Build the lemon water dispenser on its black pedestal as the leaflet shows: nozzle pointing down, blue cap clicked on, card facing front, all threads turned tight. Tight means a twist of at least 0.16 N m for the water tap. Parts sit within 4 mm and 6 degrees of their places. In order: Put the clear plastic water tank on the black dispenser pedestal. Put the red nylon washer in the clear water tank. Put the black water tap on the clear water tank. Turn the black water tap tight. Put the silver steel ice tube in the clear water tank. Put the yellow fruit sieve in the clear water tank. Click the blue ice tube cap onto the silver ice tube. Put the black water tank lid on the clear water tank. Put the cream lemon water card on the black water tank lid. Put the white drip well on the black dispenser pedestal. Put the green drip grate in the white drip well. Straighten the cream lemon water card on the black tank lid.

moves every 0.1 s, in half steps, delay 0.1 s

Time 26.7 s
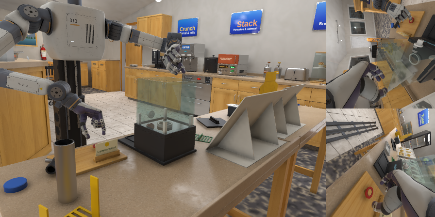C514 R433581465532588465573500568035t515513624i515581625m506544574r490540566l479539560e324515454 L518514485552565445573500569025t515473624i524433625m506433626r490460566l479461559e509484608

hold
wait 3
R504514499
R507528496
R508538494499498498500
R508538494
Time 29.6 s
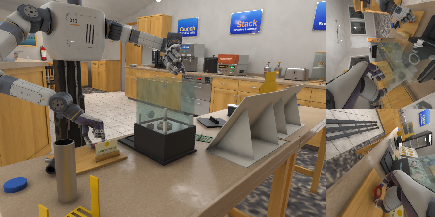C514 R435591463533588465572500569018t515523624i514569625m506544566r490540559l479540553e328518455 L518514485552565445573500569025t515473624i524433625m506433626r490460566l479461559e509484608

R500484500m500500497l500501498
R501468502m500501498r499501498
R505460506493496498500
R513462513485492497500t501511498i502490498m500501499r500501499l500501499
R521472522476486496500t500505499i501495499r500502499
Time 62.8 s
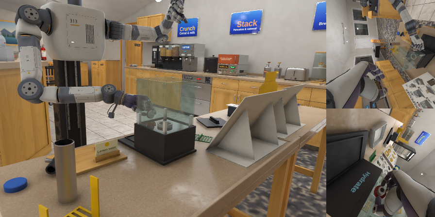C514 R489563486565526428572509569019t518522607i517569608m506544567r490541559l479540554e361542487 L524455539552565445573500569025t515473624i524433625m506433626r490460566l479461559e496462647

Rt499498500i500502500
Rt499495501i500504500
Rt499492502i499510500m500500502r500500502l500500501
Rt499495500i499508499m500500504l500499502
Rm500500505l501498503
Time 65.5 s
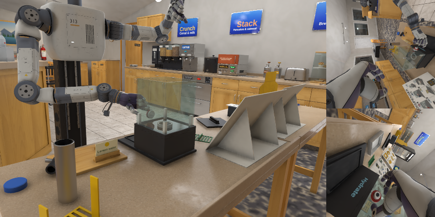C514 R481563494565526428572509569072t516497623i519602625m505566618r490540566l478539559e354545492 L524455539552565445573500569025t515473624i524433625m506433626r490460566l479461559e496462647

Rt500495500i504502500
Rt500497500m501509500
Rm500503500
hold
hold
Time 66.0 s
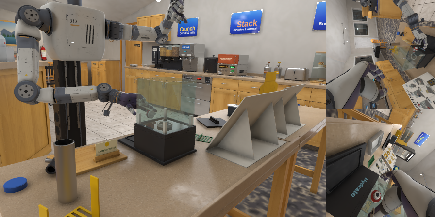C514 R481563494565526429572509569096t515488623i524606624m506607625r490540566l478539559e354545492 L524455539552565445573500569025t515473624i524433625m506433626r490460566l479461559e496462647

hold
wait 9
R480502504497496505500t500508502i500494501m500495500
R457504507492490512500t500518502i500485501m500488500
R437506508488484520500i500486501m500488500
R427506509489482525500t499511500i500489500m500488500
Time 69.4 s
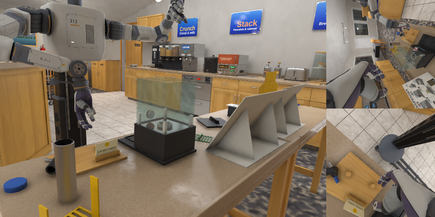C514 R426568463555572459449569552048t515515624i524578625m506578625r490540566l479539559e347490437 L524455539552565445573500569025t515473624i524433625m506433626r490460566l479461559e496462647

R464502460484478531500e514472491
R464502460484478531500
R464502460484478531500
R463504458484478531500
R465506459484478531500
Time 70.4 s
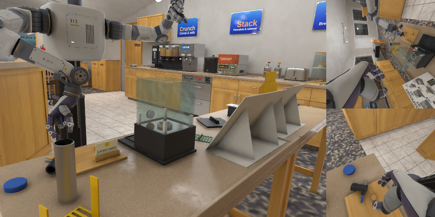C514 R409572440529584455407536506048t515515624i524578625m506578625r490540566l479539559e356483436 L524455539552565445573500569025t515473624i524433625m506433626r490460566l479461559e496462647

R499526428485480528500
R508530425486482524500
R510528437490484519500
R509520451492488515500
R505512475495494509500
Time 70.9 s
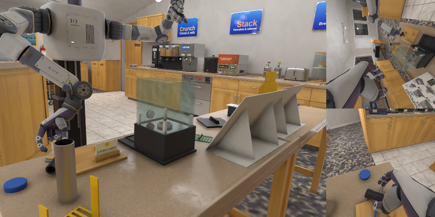C514 R409579423519584450402516489048t515515624i524578625m506578625r490540566l479539559e365486438 L524455539552565445573500569025t515473624i524433625m506433626r490460566l479461559e496462647

R502504493
hold
hold
hold
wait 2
R502516496502498499500
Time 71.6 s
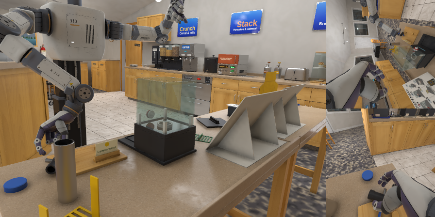C514 R410579422518584449402514488048t515515624i524578625m506578625r490540566l479539559e366486439 L524455539552565445573500569025t515473624i524433625m506433626r490460566l479461559e496462647

R503532495
R503544495
R503544495503500500500
R502538493
R502530496
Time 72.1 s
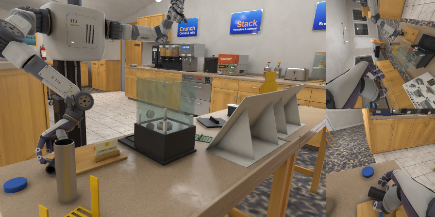C514 R410589421519585451402514487048t515515624i524578625m506578625r490540566l479539559e368492441 L524455539552565445573500569025t515473624i524433625m506433626r490460566l479461559e496462647

R500516497
hold
hold
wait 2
Rt500512500i500488500m500488500
hold
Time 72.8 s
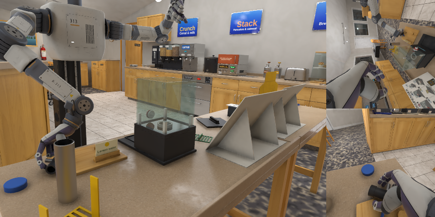C514 R410591420519585451402515487047t515516624i524578625m506578625r490540566l479539559e369493442 L524455539552565445573500569025t515473624i524433625m506433626r490460566l479461559e496462647

Rt500512500i500487500m500488500
Rt500510500i500489500m500489500
Rt501509497i499495498m500497498r500500499l500500499
Rt502522493i498491496m499493496r500500497l500500497
Rt503533487i498487494m499490494l501500497
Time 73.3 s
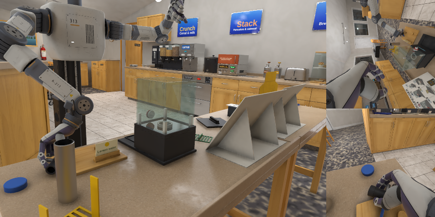C514 R410591420519585451402515487026t515524625i524566626m506565625r490540565l478539559e369493442 L524455539552565445573500569025t515473624i524433625m506433626r490460566l479461559e496462647

Rt503530489m499489495r500500497
Rt503531488i498484495m500486494r500500497l501501498
Rt503530489l501501498
Rr500500497l500500498
Rl500500498
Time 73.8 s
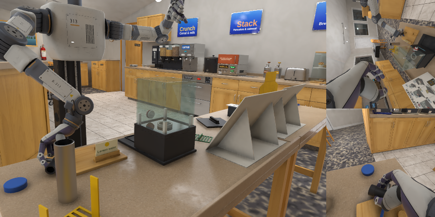C514 R410591420519585451402515487024t515527624i523565625m507565625r490540561l479540555e369493442 L524455539552565445573500569025t515473624i524433625m506433626r490460566l479461559e496462647

Rm498486495r500501497l500500498
R501498502
R501486502r500501498l500501498e502484496
R501470502
R504454505500498497500
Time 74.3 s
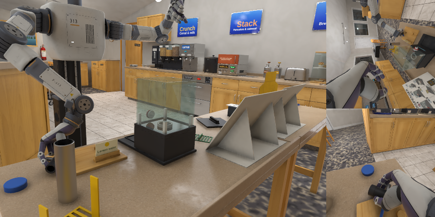C514 R411588420519585451402515487024t516526624i523565625m506565625r490541557l478541551e369491441 L524455539552565445573500569025t515473624i524433625m506433626r490460566l479461559e496462647

R507450512504498492500t502531488r499501499l500501499
R520458527507496484500
R532472544511492475500
R539480556516490469500
R543484558516490466500
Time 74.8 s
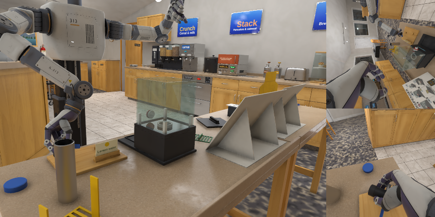C514 R417579429535584458406531484024t516527624i523565625m506565625r490542556l478542551e362484438 L524455539552565445573500569025t515473624i524433625m506433626r490460566l479461559e496462647

R542486559516490466500
R543488561516490466500
R542488559516490466500t501531488i499486496r500501500
R543488561516490466500
R543488561517490465500
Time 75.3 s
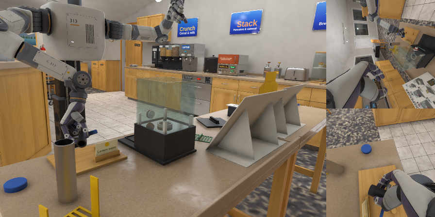C514 R429575445562574473422560483024t515527624i523565625m506565625r490542556l478542551e356485437 L524455539552565445573500569025t515473624i524433625m506433626r490460566l479461559e496462647

R543488561517490465500
R542488559516490466500
R544488559516490466500
R544490559516488466500
R544490559516488466500
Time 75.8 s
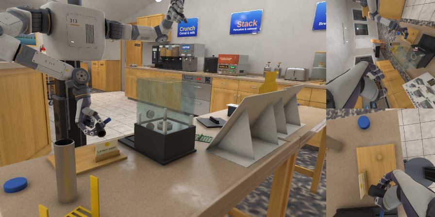C514 R441572461583554489445582487024t515527624i523565625m506565625r490543556l478542551e353489438 L524455539552565445573500569025t515473624i524433625m506433626r490460566l479461559e496462647

R543490561517490465500
R543490561517490465500
R544490559516490466500t500531488
R546492561516490466500
R546492561516490466500
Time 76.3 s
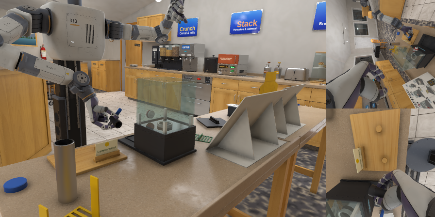C514 R453568477596528502472596497024t514527624i523565625m506565625r490543556l478542551e351498441 L524455539552565445573500569025t515473624i524433625m506433626r490460566l479461559e496462647

R546492561516490466500
R546492561516490466500
R546492561516490466500
R547492560515490464500
R549492558516490466500
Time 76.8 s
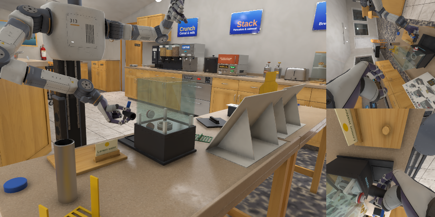C514 R464565491599500512499600508024t514527624i523565625m506565625r490543556l478542551e351510447 L524455539552565445573500569025t515473624i524433625m506433626r490460566l479461559e496462647

R550494541514490470500
R553494523511492475500
R546498498506496485500
R534500482
R517500480
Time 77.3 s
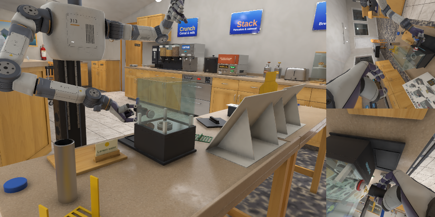C514 R477563497596478517519597518024t514527624i523565625m506565625r490543556l478542551e355522457 L524455539552565445573500569025t515473624i524433625m506433626r490460566l479461559e496462647

hold
hold
R500500500
hold
hold
hold
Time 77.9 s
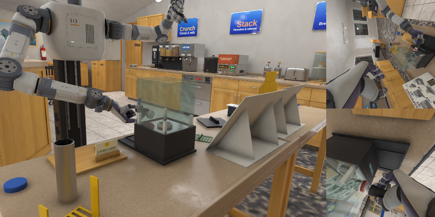C514 R478563496596479517518597518024t514527624i523565625m506565625r490543556l478542551e356521457 L524455539552565445573500569025t515473624i524433625m506433626r490460566l479461559e496462647

R500502500503502497500
R502504499504504492500
R502508496504506492500
R502506493502506493500
R506502492
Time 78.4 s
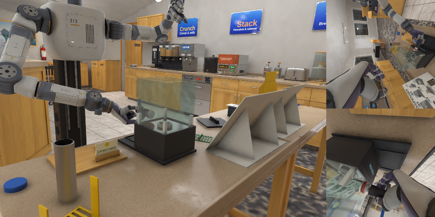C514 R478564495596474513524595519024t514527624i523565625m506565625r490543556l478542551e353527461 L524455539552565445573500569025t515473624i524433625m506433626r490460566l479461559e496462647

R508500494
R511498491
R508502491
R508500491
R506500492
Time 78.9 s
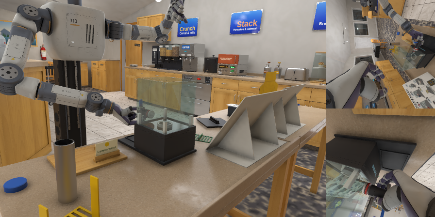C514 R480564493595473513524595519024t514527624i523565625m506565625r490543556l478542551e354526461 L524455539552565445573500569025t515473624i524433625m506433626r490460566l479461559e496462647

R506500492i500487496
R505500493
hold
hold
R506500492505500493500
R508502491511500488500
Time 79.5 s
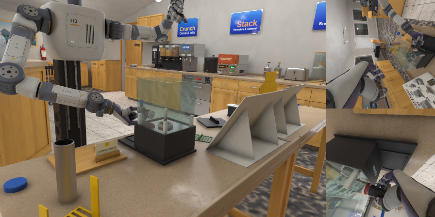C514 R480564493595472513525594521024t513526624i524565625m506565625r490543556l478542551e354527462 L523455539552565445573500569025t515473624i524433625m506433626r490460566l479461559e496462647

R509502492516502482500
R510504494520502478500
R510504494522502474500
R510504494521502475500
R508502494514502483500t503531488i499488497
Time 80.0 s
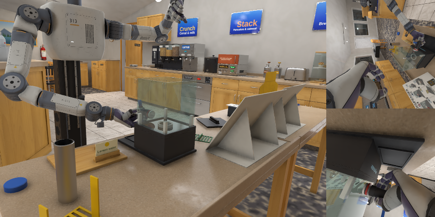C514 R481564493588453506542583537024t513526624i524564625m506565625r490543556l478542551e351538476 L523455540552565445573500569025t515473624i524433625m506433626r490460566l479461559e496462647

hold
hold
hold
R502502499500500500500t504532488
hold
hold
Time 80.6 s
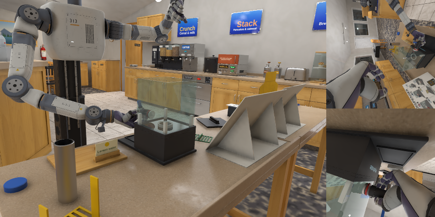C514 R481564493587450505544581539024t514526624i524564625m506565625r490543556l478542551e351539478 L523455539552565445573500569025t515473624i524433625m506433626r490460566l479461559e496462647

hold
R500500500
hold
hold
hold
R500500500
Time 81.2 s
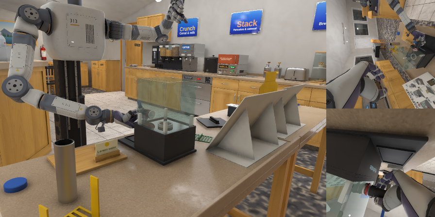C514 R481564493587450505544581539024t514526624i524564625m506565625r490543556l478542551e351539479 L524455539552565445573500569025t515473624i524433625m506433626r490460566l479461559e496462647

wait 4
Rt502519495i499494499m500492497
Rt500502500i500499500m500499500
Rt500498500i500502500m500502500
Rt500497500i500504500m499504500
Rt500492499i500510500m500509499r500499502l500499501
Rt501492499i500512500m500510499r500500504l500498504
Rt501496500i500507500m500507500r500499504l501497504
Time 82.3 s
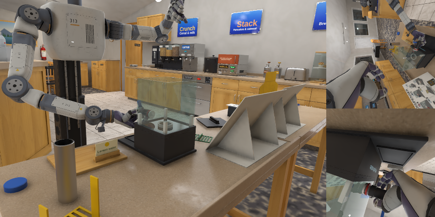C514 R481564493587450505544581539041t514518624i524574625m506574625r490542558l478541552e351539479 L524455539552565445573500569025t515473624i524433625m506433626r490460566l479461559e496462647

Rt501500500i500501500m500502500r500498507l501499505
hold
Rm500499500r500499504l500500503
Rt500501500r500500502
Rl500500502
Rl501500502
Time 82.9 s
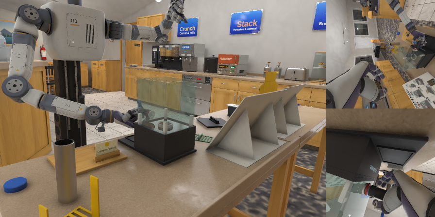C514 R481564493587450505544581539042t515518624i523575625m506576625r490540566l478539559e351539479 L524455539552565445573500569025t515473624i524433625m506433626r490460566l479461559e496462647

R497502500
R486510496
R471520490500502500500
R455528490
R450528493
R463520497
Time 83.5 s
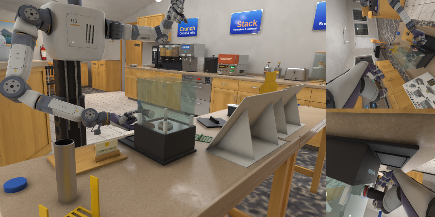C514 R474569492587451504544581539042t515518624i523575625m506576625r490540566l479539560e344540480 L524455539552565445573500569025t515473624i524433625m506433626r490460566l479461559e496462647

R484510500
hold
hold
hold
Rt503501501i500503501
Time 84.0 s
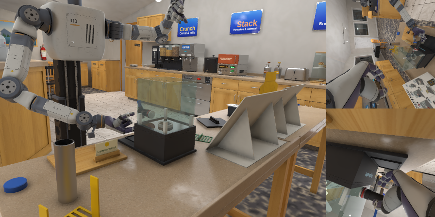C514 R471570491587450504544581539042t515518624i523575625m506576625r490540566l479539560e343540481 L524455539552565445573500569025t515473624i524433625m506433626r490460566l479461559e496462647

Rt525513499i501516500m500511503r500500502
Rt547535488i502538493m500536502r499507531l500499511
Rt548554471i503556478m499557491r494546554l493518538
Rt523563458i502545477m498554481r493591536l483558540
Rt493555460m498539477r494592501l480581511
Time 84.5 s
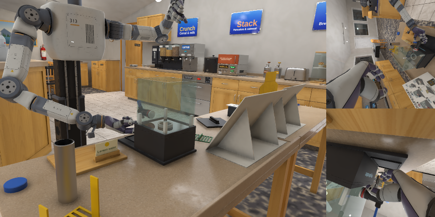C514 R471570491587450504544581539049t569561606i526625613m506624623r488565615l477546589e343540481 L524455539552565445573500569025t515473624i524433625m506433626r490460566l479461559e496462647

Rt484532476i500509491r497557478l485560489
Rt493509494i500505495m500503497r500513491l496523487
Rt497496507i501497503m500480513r500497502l500506494
Rt493489514i502484514m500424517r503450519l502488508
Rt484484516i502477518m501397479r506408494l511444511
